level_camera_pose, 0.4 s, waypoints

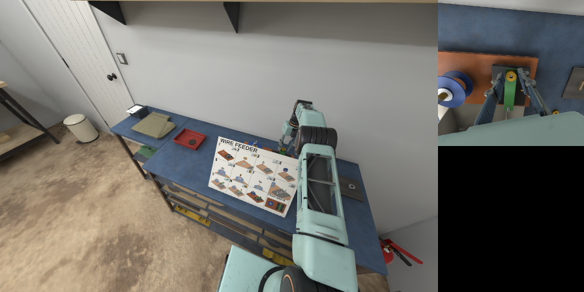R 404 652 629, 0 100 0, 100 0 -9, 37. Base. Camera 1542, 0 71 70, 100 0 0
R601663407500600500600500491037 B500500500

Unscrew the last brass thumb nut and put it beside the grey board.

R601663407500600500600500491000
